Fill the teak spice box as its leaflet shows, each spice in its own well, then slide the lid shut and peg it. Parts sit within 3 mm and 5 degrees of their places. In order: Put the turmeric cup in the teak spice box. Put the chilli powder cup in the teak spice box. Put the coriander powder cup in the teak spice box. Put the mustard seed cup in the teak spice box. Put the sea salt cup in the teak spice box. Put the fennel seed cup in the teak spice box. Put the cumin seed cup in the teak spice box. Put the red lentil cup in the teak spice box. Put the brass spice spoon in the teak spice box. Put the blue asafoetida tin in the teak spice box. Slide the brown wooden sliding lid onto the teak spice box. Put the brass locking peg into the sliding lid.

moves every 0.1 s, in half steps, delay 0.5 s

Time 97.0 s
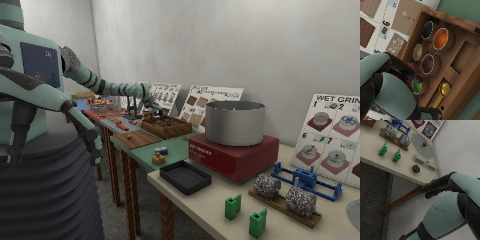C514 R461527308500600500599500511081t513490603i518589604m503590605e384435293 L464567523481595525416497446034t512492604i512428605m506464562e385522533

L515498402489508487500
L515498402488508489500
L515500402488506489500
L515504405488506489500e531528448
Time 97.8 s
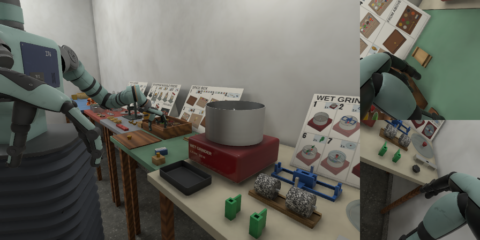C514 R461527308500600500599500511081t513490603i518589604m503590605e384435293 L473568475502600510410506456042t512498604i513423605m506464562e401542512

L500516490
hold
L497498500498500499500
hold
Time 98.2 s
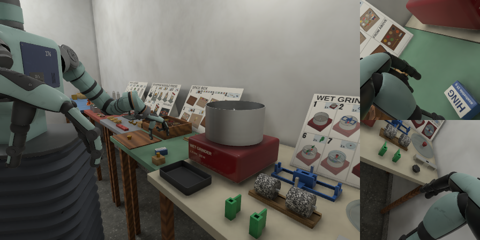C514 R461527308500600500599500511081t513490603i518589604m503590605e384435293 L476574457507600504409508458042t512498604i513423605m506464562e406546503

hold
hold
hold
L498498503
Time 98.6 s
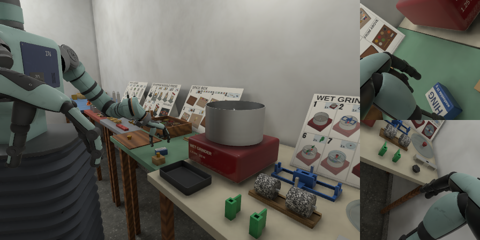C514 R461527308500600500599500511081t513490603i518589604m503590605e384435293 L477577455507600504409508458042t512498604i513423605m506464562e406546502

hold
L498498503
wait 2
L500516503
L500534503t500497500i500503500
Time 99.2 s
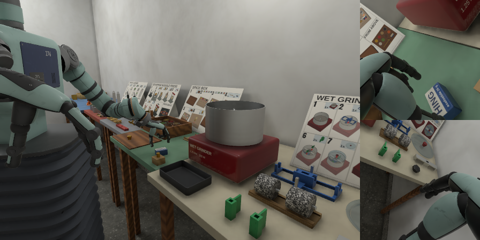C514 R461527308500600500599500511081t513490603i518589604m503590605e384435293 L477578455507600503409508458042t512498604i513423605m506464562e406546502

L499534502t500495500i500504500
L499526502t500489500i500509500m500500498
L497514500t500497500i500503500m499500500
Lt500502500i499499500
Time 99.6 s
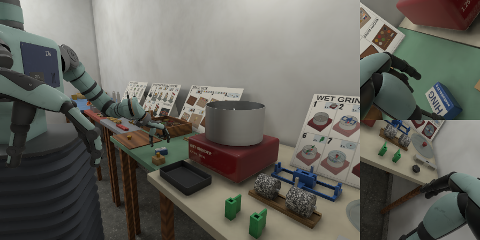C514 R461527308500600500599500511081t513490603i518589604m503590605e384435293 L477578455507600503409508458042t512498604i513423605m506464562e406546502

Lm500500501
L499496502t500498500i500503500
Lt500495500
Lt500494500i500505500
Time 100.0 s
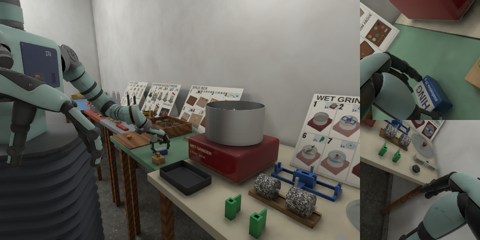C514 R461527308500600500599500511081t513490603i518589604m503590605e384435293 L477585455507600504409508458032t512492604i513429605m506464561e405547502

Lt500495500i500505500
hold
Lt501490499i501510499m500500498
Lt501484498i502516498m500500497
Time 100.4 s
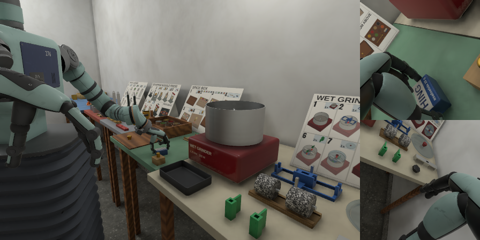C514 R461527308500600500599500511081t513490603i518589604m503590605e384435293 L477586455507600503409508458034t512493604i512429605m505464562e405547502

Lt501483498i502516498
L499494502t501482497i501518497m500500497
L499474502i501517497m500500497
L497450500e507496500
L498426503m500500497e511496498
L500412507500502500500e512496497
L498426516500510500500e508486516
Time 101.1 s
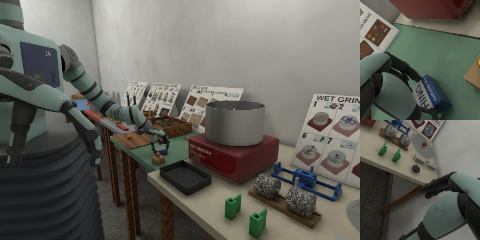C514 R461527308500600500599500511081t513490603i518589604m503590605e384435293 L477585455507600503409508458029t513490604i513432605m505464559e405547502

L498450530501518498500m500499498
L498474546501526498500
L499490556500532500500
L496496559500536500500
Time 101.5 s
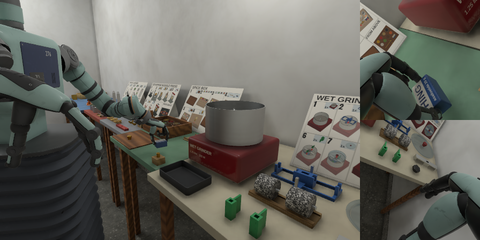C514 R461527308500600500599500511081t513490603i518589604m503590605e384435293 L477571456508600503409508459029t513489604i512432605m505464555e407546502

L496496559500536497500
L498496560500536497500
L498498560498538499500
L498498560498538499500
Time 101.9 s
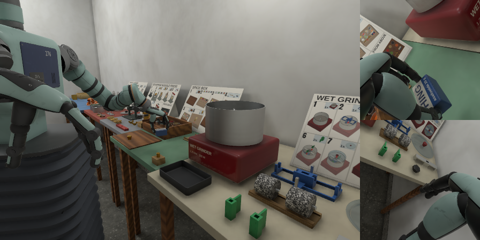C514 R461527308500600500599500511081t513490603i518589604m503590605e384435293 L477564463509600502404509474029t513489604i512432605m505463554e405540511

L498498560498536499500
L499498559498536499500
L499498559498536499500
L498496560498536499500
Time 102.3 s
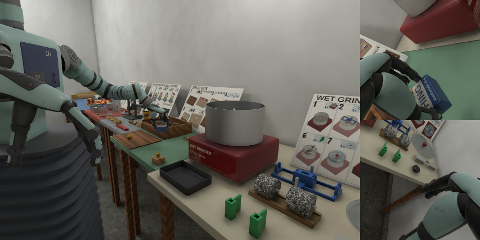C514 R461527308500600500599500511081t513490603i518589604m503590605e384435293 L477564476510600500401510501029t513489604i512432605m505463553e397527527

L496496559498536499500
L498496560500536497500
L499496562501536498500
L501496560500536500500
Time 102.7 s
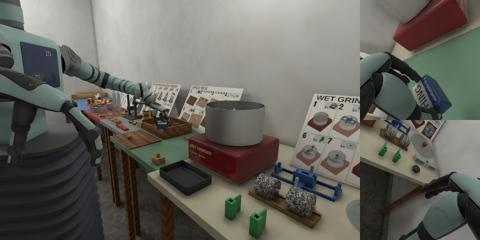C514 R461527308500600500599500511081t513490603i518589604m503590605e384435293 L477565490510599496406511532029t513489604i512432605m505463553e389508538

L499498556498536499500
L498498553497534498500
L497504548498532499500
L497524535500526500500
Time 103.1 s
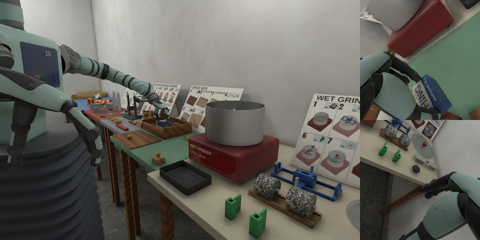C514 R461527308500600500599500511081t513490603i518589604m503590605e384435293 L476564502510599494416512553029t513489604i512432605m505463553e389499540

L499544522500516500500
L498548509
L498538503501502498500
L497520500
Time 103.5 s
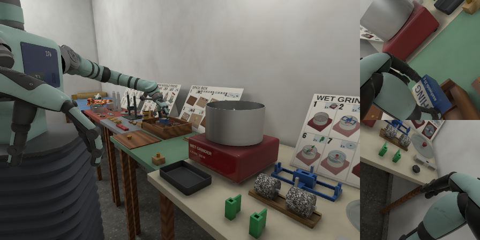C514 R461526308500600500599500511081t513490603i518589604m503590605e384435293 L476565515509599489433514573029t513489604i512432605m505463553e389503539

hold
hold
hold
hold
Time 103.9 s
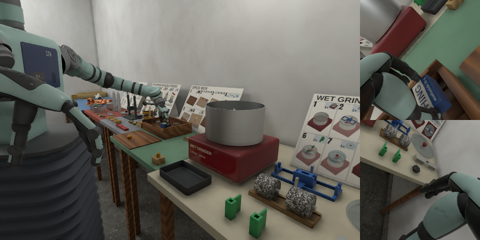C514 R461527308500600500599500511081t513490603i518589604m503590605e384435293 L477574519508599488442514580029t513489604i512432605m505463553e393511536

hold
L498496496
hold
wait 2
L500504500
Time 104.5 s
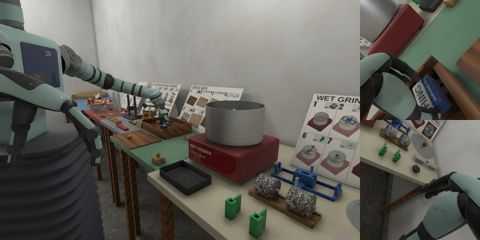C514 R461527308500600500599500511081t513490603i518589604m503590605e384435293 L476576519508599488442514580029t513489604i512432605m505463553e393513535

L500512500500502500500
L498512499
L497510500
L497510500
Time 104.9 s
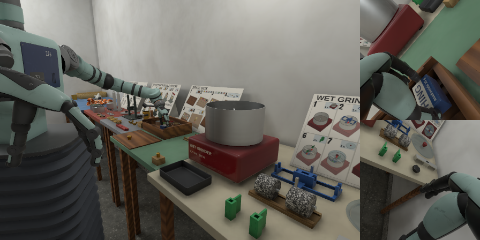C514 R461527308500600500599500511081t513490603i518589604m503590605e384435293 L476576519508599489442514580029t513489604i512432605m505463553e393513535

L498510499
hold
hold
Lt500483497m500499499
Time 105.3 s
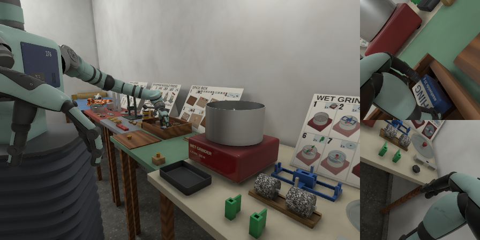C514 R461527308500600500599500511081t513490603i518589604m503590605e384435293 L477579519508599488443514581029t513489604i512432605m505463553e394515534

hold
Lt500487499i502513499
Lt500495500i500504500m500501500
Lt501500500i500499500m500501501
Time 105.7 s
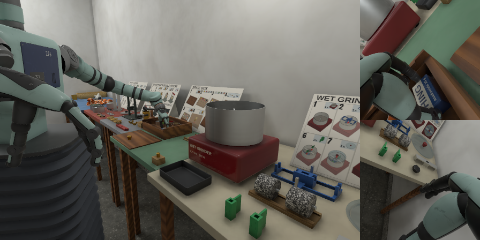C514 R461527308500600500599500511081t513490603i518589604m503590605e384435293 L477581519508599488443514581029t513489604i512432605m505463553e394516534

Lt501501500
Lt501502500i500498500
Lt500502500i500498500
Lt500504500i500496500
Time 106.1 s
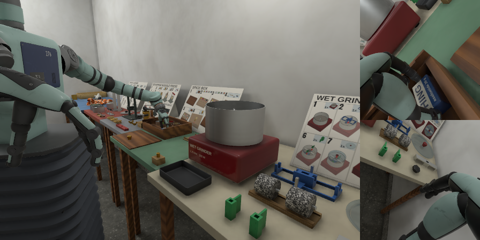C514 R461527308500600500599500511081t513490603i518589604m503590605e384435293 L477581519508599488442514581030t512490604i513432605m505462553e394516534

L497498500t500503500i500497500
Lm500501504
Lm500501506
L498494499m500501506
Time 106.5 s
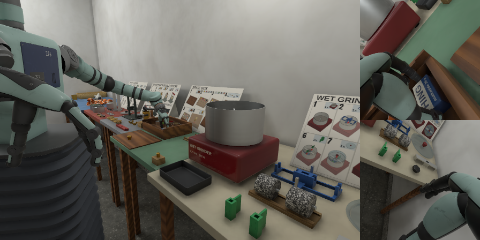C514 R461527308500600500599500511081t513490603i518589604m503590605e384435293 L477581519508599488442514581033t513492604i513430605m505463553e394516534

L498480499m500500505
L498462499
L498442499t500499500
L498428499e494452518
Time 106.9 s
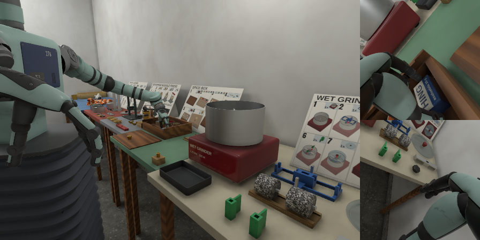C514 R461527308500600500599500511081t513490603i518589604m503590605e384435293 L476581519508599488442514581037t512495604i512427605m505464556e394516534

L498424499
L497428500
L497446500
L500464500
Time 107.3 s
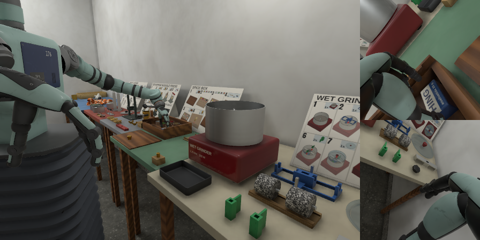C514 R461527308500600500599500511081t513490603i518589604m503590605e384435293 L476575519508599489442514581037t513495604i512426605m505464562e394514535

L500480500
hold
hold
hold
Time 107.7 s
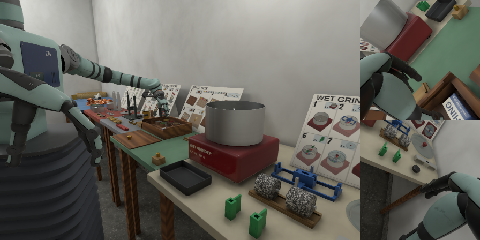C514 R461527308500600500599500511081t513490603i518589604m503590605e384435293 L476560519508599489442514581037t513495604i512426605m505464562e391504539

hold
hold
B499499505
B497498519
B494495536
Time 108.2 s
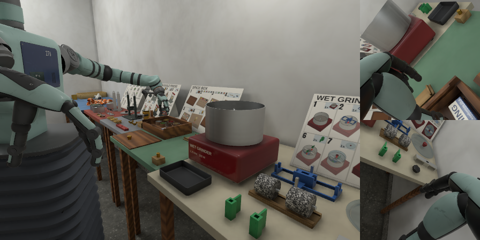C514 R461527308500600500599500511081t513490603i518589604m503590605e384435293 L477557519508599488443514581037t513494604i512426605m505464562e391501539

B491493549
B490493554
B491493551
B493494541
B495497524
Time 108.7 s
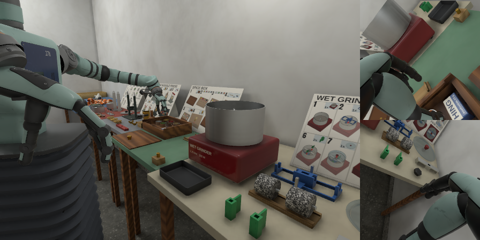C514 R465527313500600500599500517081t513490603i518589604m503590605e389435292 L469557524509599489438514577037t513494604i512426605m505464562e382501539

hold
hold
hold
hold
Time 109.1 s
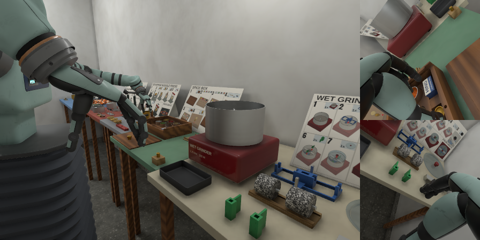C514 R473526322500600500595500530081t513490603i518589604m503590605e400435292 L448557532511599490428514568037t513494604i512426605m505464562e363501536

hold
hold
hold
hold
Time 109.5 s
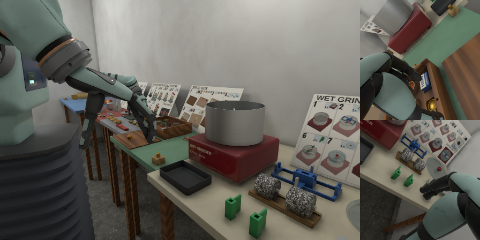C514 R475527325500600500595500532081t513490603i518589604m503590605e404435293 L444557534511599490426514566037t513494604i512426605m505464562e357501535

hold
L496500492502492501500t500494500i500505500
L490502483502484501500t500490500i500510500
L485506474503478502500t500496500i500504500
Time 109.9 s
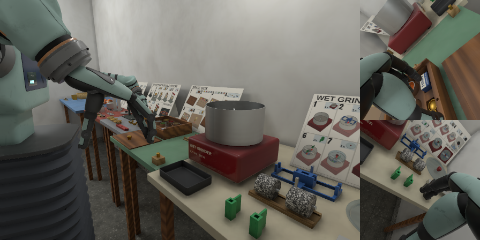C514 R475526325500600500595500532081t513490603i518589604m503590605e403435293 L444557534511599491426514566037t513494604i512426605m505464562e357501535

L482508470502472504500
L482510467502468504500t500497500i500503500
L482512467502466504500t500497500
L482512467502466504500t500496500i500504500
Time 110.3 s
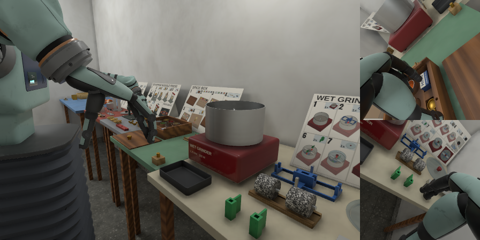C514 R475527325500600500595500532081t513490603i518589604m503590605e403435293 L444558533510599492423513563033t513492604i512429605m505464562e356501535

L482510464502468504500t500495499i501506499
L482510464501468506500t500499500i500501500
L482510464501468506500
L482510464501468506500
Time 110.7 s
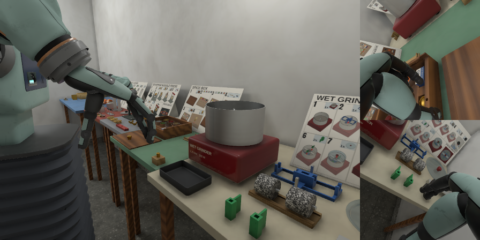C514 R475526325500600500595500532081t513490603i518589604m503590605e403435293 L440560526508600496411509544026t513487604i512434605m505464562e350495536

L482512467501466506500
L484512468499466504500
L484516468500470503500
L482530464500478503500
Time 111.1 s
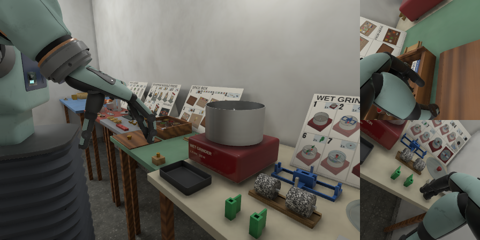C514 R475527325500600500595500532081t513490603i518589604m503590605e403435293 L437564519505600499402505521020t513484604i513438605m505464562e348488536

L480542463500484503500
L482540470
L487532478
L491516488
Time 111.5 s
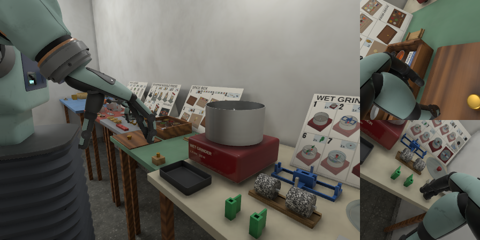C514 R475527325500600500595500532081t513490603i518589604m503590605e403435293 L433567511501600500400501496021t513485604i513437605m505464562e346493535

hold
L500498500
hold
L498500499
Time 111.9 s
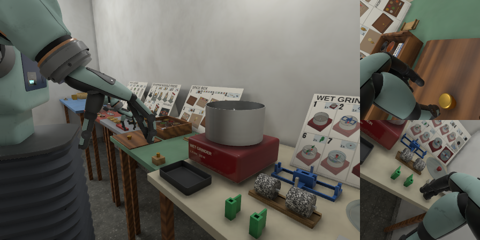C514 R475527325500600500595500532081t513490603i518589604m503590605e403435293 L429576504500600500401500487022t513485604i513437605m505464562e344507533

L498512499
L500526500
L500530500
L500528500
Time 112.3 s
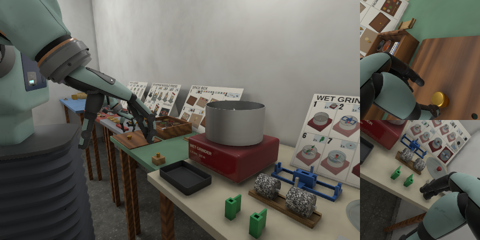C514 R475527325500600500595500532081t513490603i518589604m503590605e403435293 L429577504500600500401500487022t513485604i513437605m505464562e344507532

L498526499
L498522499
L498512499
hold
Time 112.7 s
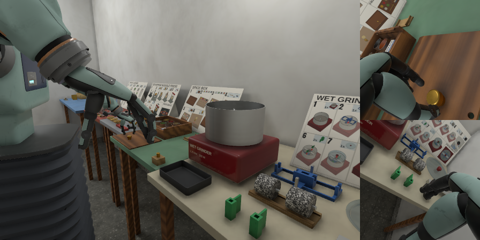C514 R475527325500600500595500532081t513490603i518589604m503590605e403435293 L429582503500600500401500487022t513485604i513437605m505464562e344510532

hold
Lt500498500i500503500
Lt500492500i500509500
Lt500489500i501513500
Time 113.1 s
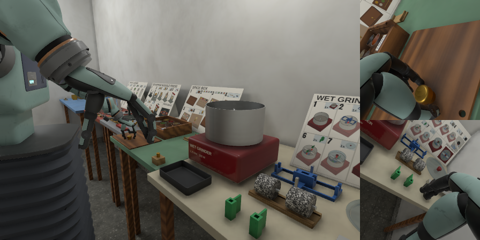C514 R475527325500600500595500532081t513490603i518589604m503590605e403435293 L429587503500600500401500487021t513485604i513437605m505464562e344515530

Lt500489500i501514500
Lt500497500i501508499
Lt500495499i501507498
Lt501483494i503518492m500500498
Lt503472488i505528486m500500497
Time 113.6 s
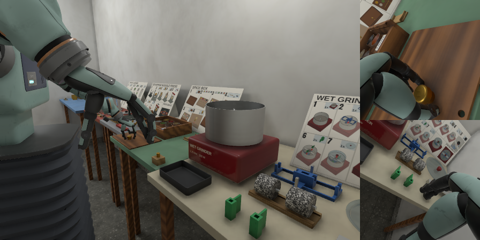C514 R475527325500600500595500532081t513490603i518589604m503590605e403435293 L429587503500600500401500487019t513482604i512438606m505464562e344515530

L499496502t504470486i506529484
L499476502t504470486i506529485m500500497
L499454502e502464514
L498442503m500500497e503450517
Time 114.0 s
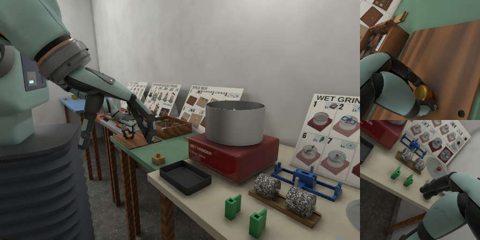C514 R475527324500600500595500532081t513490603i518589604m503590605e403435293 L429587503500600500401500487009t513477605i513447606m505464562e344515530

L498440509t503474489i505527487
L497454520500504500500t503471487i506529485m500500497
L497474528
L499486519m500500498
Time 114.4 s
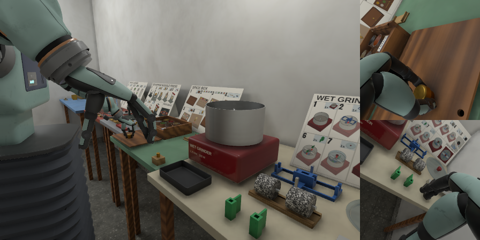C514 R475527325500600500595500532081t513490603i518589604m503590605e403435293 L429584504500600500401500487006t513475604i513449605m505464558e344514530

L498494506501502498500m500499498
hold
hold
L501492498500502500500
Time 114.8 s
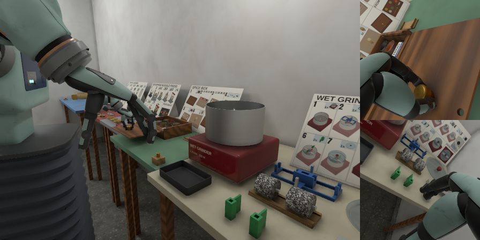C514 R475527325500600500595500532081t513490603i518589604m503590605e403435292 L429574507500600500401500488006t513475604i513449605m506463555e344503533

L504492501500506500500
L509494504
L513496509501502498500
L515500511
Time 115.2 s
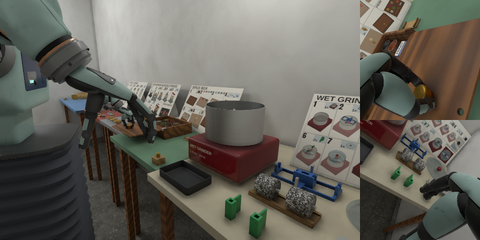C514 R475527325500600500595500532081t513490603i518589604m503590605e403435292 L429574509500600500401500489006t513475604i513449605m506463553e344500534

L515502511501500498500
L515502511502500497500
L515500511
L515498511
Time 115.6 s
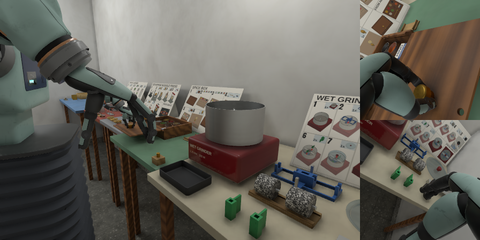C514 R475527325500600500595500532081t513490603i518589604m503590605e403435292 L431573509500600500400500492006t513474604i513449605m506462553e345499534

L513498509501500498500
hold
hold
hold
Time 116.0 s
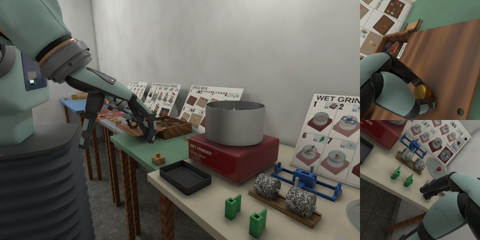C514 R475527325500600500595500532081t513490603i518589604m503590605e403435292 L434575512501600501400501492006t513475604i513449605m506462553e347501534

hold
hold
L497496500
hold
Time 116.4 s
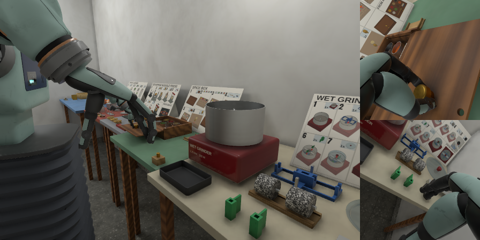C514 R475527325500600500595500532081t513490603i518589604m503590605e403435292 L437575514502600501400502492006t513475604i513449605m506462553e348503534

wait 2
L510496507t503475490i505526488
L524496518t502478491i504523490
L535496526t502480492i504521491
L542496531t501481493i503519492
L545496533t501482494i502518493
L545496533t502482494i503516494
L545496533t502483494
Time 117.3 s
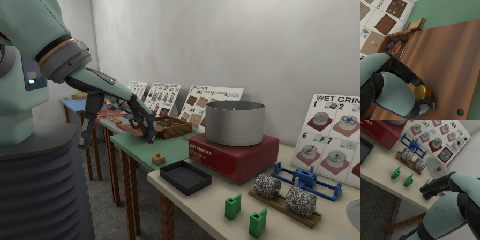C514 R475527325500600500595500532081t513490603i518589604m503590605e403435292 L438575515502600501400502493006t513475604i513449605m506462553e349503534

L545496533t502483495i503515495
L544496535t501483495i502514495
L544498535
L542498531
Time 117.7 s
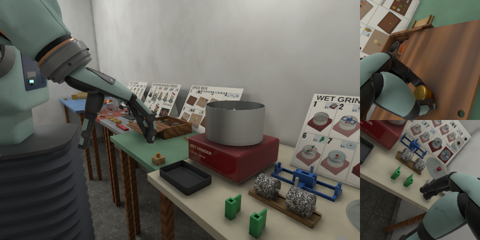C514 R475527325500600500595500532081t513490603i518589604m503590605e403435292 L447575521502600501400502493007t513476604i513450605m506462553e356504534

L537498527
L528498523
L518498516
L512498511
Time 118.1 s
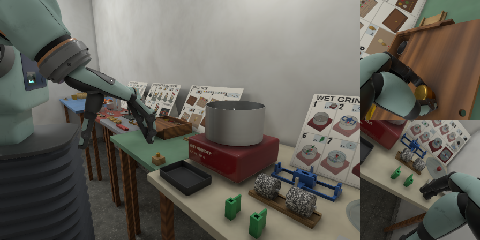C514 R475527325500600500595500532081t513490603i518589604m503590605e403435292 L457575529501600501400501493008t514477604i514450605m506463553e364506534

L508498509
L508498509
L507498508
hold
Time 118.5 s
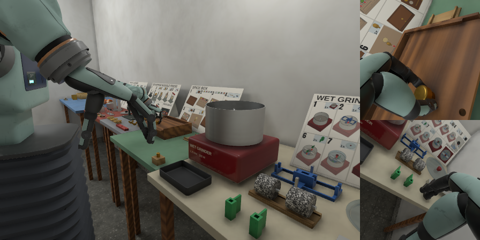C514 R475527325500600500595500532081t513490603i518589604m503590605e403435292 L465575534501600501400501493008t514477604i513450605m506463553e372508532

L500498503
hold
hold
Lt500488497i502511497
